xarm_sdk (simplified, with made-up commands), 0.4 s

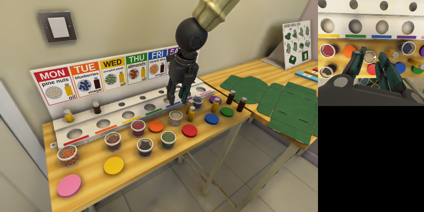R 667 -125 980, 13 -7 -99, -51 -86 -1, 36. Base. Camera 389 300 1328, 51 -60 -62, -73 -68 5
arm.set_servo_cartesian([666.9, -124.6, 980.1, -179.5, -8.2, -30.8])
arm.set_gripper_position(273)
base.move(0.0, 0.0, 0.0)

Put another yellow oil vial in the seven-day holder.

arm.set_servo_cartesian([620.6, -167.7, 968.2, -180.0, -7.7, -34.7])
base.move(0.2, 0.0, 0.0)
